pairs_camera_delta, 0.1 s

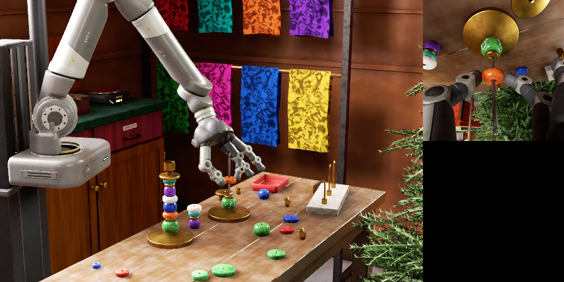R 49 102 1971, 35 92 -16, 80 -21 56, 33, tips 0 -30 176, 30 99 175, 0 27 177, -30 99 175. Camera 669, 0 -97 -23

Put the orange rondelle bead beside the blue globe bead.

position x=+0 y=-45 z=-10 rotation rx=+0.0 ry=+0.0 rz=+0.1 grip=-15 thumb thumb_x=+0 thumb_y=+11 thumb_z=-3 index index_x=+0 index_y=-2 index_z=+1 middle middle_x=+0 middle_y=-16 middle_z=-5 ring ring_x=+0 ring_y=-3 ring_z=+1
